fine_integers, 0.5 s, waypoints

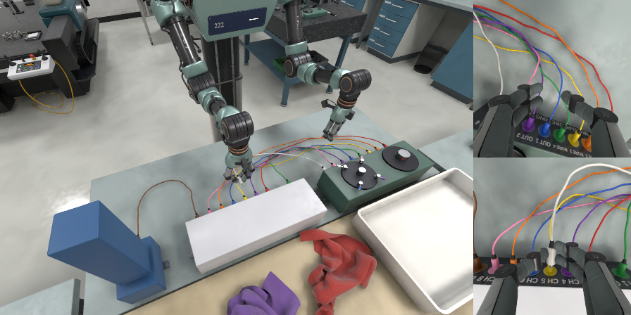R 552 -179 958, 1 0 -100, -9 100 0, 6, tips 0 -13 145, 12 10 146, -12 10 146. L 504 254 958, 0 0 -100, -35 94 0, 28, tips 0 23 145, 12 -22 147, -12 -22 146. Base. Camera 950 -334 1571, -61 23 -76, 38 92 -3
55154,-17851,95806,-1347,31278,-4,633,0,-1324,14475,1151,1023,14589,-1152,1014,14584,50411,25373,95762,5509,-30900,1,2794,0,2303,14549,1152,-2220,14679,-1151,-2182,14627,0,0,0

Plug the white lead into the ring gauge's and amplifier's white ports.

55206,-17988,95750,-1343,31286,-23,0,0,413,13657,1151,-479,13891,-1151,-399,13899,50457,25294,95748,5501,-30894,19,2830,0,2299,14554,1151,-2230,14674,-1152,-2136,14619,727,11671,-126
